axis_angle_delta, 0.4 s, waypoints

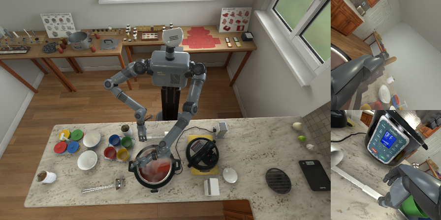R 485 -170 64, 2 0 -100, 99 17 2, 44, tips 16 16 123, 26 77 124, 6 77 125, -15 77 121. L 722 -187 306, -22 -97 1, -97 22 12, 0, tips 57 -99 77, 25 -46 57, 6 -44 53, -14 -42 48. Base. Camera 922 71 1272, -51 -7 -86, -11 99 -1

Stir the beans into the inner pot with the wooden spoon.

right position: 0.0 0.1 0.0; rotation: -0.98 -0.19 -0.06 0.1; gripper: 4.3; thumb: 0.0 0.0 0.0; index: 0.0 0.0 0.0; middle: 0.0 0.0 0.0; ring: 0.0 0.0 0.0
left position: -3.0 4.5 -0.9; rotation: 0.56 0.72 -0.41 6.2; index: 0.0 -0.1 0.0; middle: 0.0 -0.1 0.0; ring: 0.0 -0.1 0.1
base: 0.0 0.0 0.0
